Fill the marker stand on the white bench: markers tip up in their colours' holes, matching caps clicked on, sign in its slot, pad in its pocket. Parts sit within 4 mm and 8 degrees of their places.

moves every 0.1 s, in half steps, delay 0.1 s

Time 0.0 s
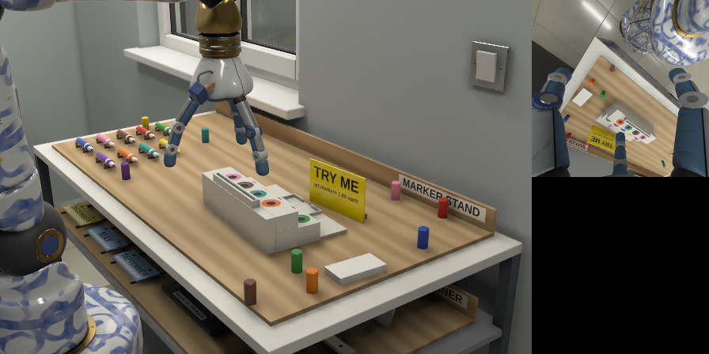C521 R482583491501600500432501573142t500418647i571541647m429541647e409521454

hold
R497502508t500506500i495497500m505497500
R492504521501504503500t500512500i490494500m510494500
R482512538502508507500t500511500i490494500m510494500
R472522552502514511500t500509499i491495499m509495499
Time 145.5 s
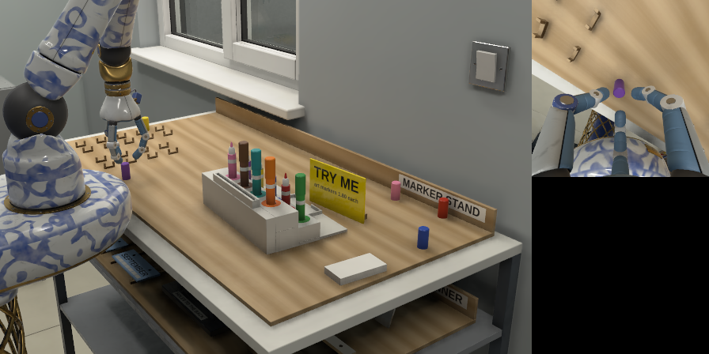C521 R413633633500600500569500427037t500474646i523514647m477513646e434515577

R496530505t500505500i495497500m504498500
R499528502t500506500i495497500m505497500
R500522500t500506500i495497500m505497500
R500514500t500506500i495497500m505498500
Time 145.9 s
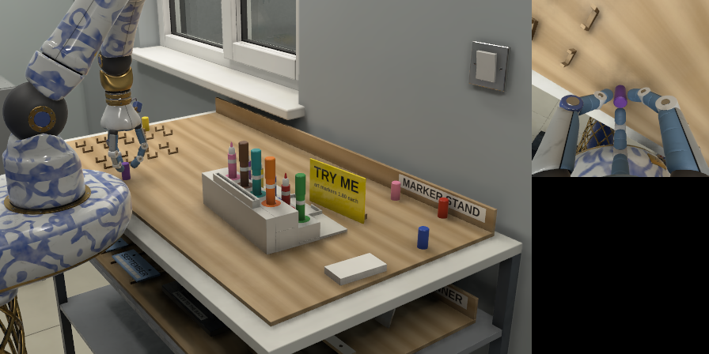C521 R413640634499600500569500428024t500480647i517510647m482510647e436518581

Rt500506500i495497500m505497500
Rt500506500i495497500m505497500
Rt500504498i495497497m505497497
Rt500511494i486492491m514492492
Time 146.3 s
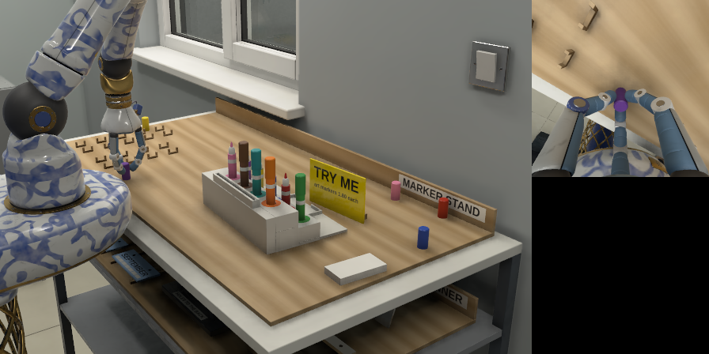C521 R413641634500600500569500428016t500485648i514508648m485509648e436518582

R500502500t500518489i478487484m522487485
Rt500520488i476486483m524486483
Rt500519489i477487484
R500496500t500518490i478487485
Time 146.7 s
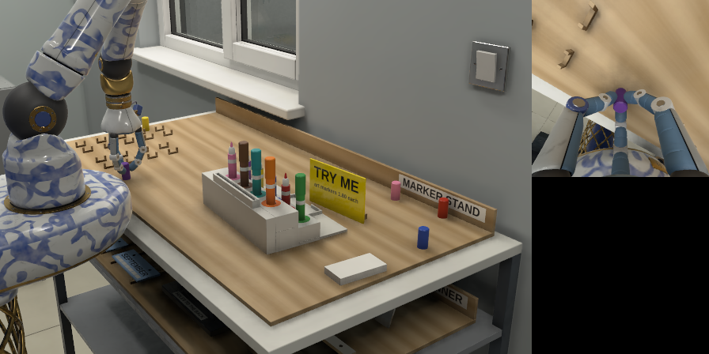C521 R413641634500600500569500428013t500486646i512507646m486509646e436519583

R500486500
R503474499
R517460489
R535450481i477488485m522485484
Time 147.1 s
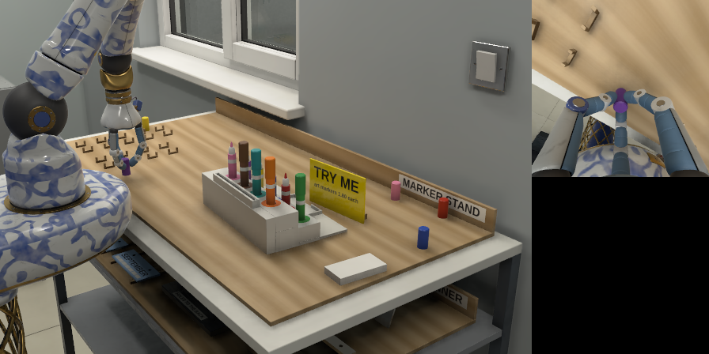C521 R413637634500600500569500428013t500486646i513507646m487509646e436517581

R558446470498500499500
R573448463
R584454458
R587458455
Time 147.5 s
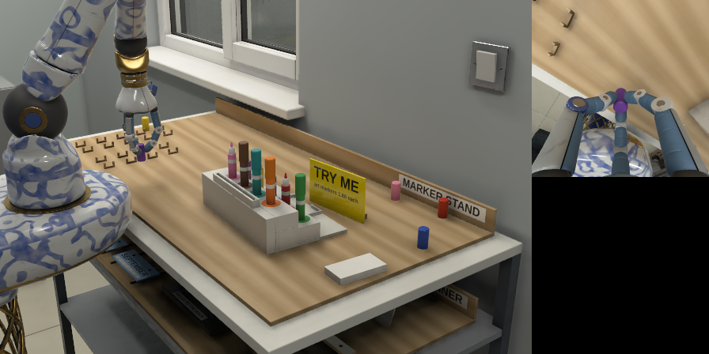C521 R426626627500600500569500428013t500486646i512507646m487509646e435512566

R589460456e494490436
R589462456e494494442
R589464456e500498447
R589466454m522484484e505502451
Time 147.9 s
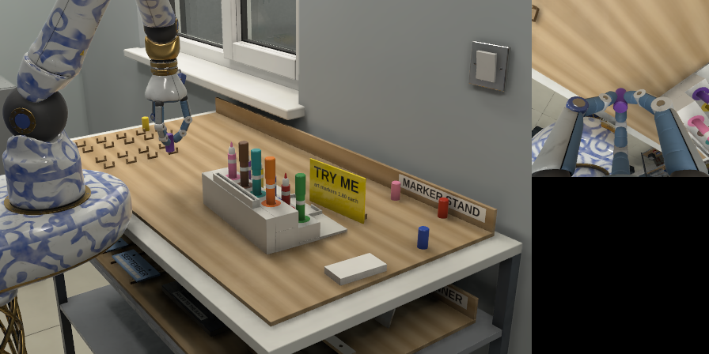C521 R448616617500600500569500428013t500486646i512507646m487509646e435510549

R589468454e508506456
R589470456e510510461
R591470457e512512466
R591472455e517516470
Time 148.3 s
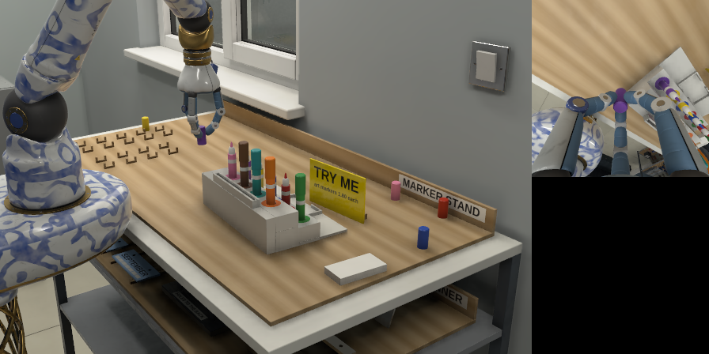C521 R465610608500600500569500427013t500486646i512507646m486509646e437511541

R592476453e521518472
R589482456500498500500e526522475
R570496466
R547510477
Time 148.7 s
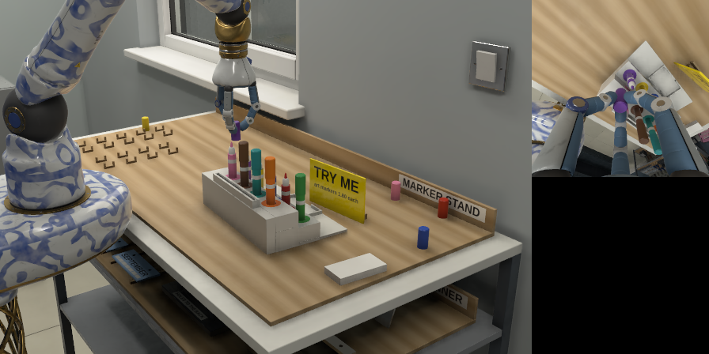C521 R484606599499600500569501428013t500486646i512507646m486509646e441515535

R521514489
R507510498
R499506502
hold
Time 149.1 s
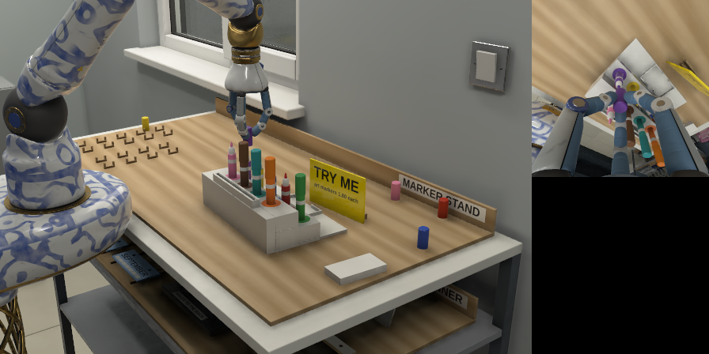C521 R489609597500600500569500428013t500486646i512507646m486509646e445518534

hold
R500500500
hold
Ri478489486m522483484
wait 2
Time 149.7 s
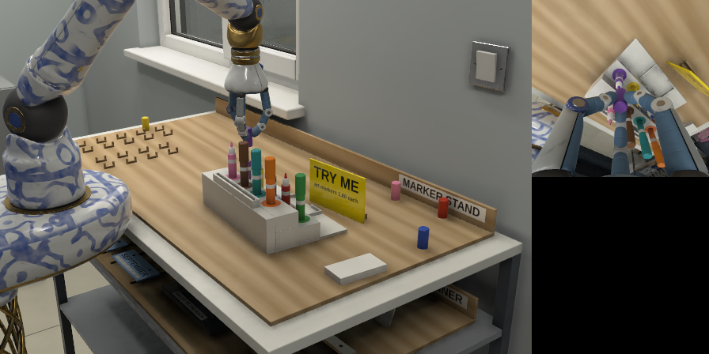C521 R489609597500600500569500428013t500486646i512507646m486508646e445518534

R499510502499500504500t500513493i484492491m515487489
R497522503496500505500
R497528503m516487489
R497526501499500502500i485492492m517488489
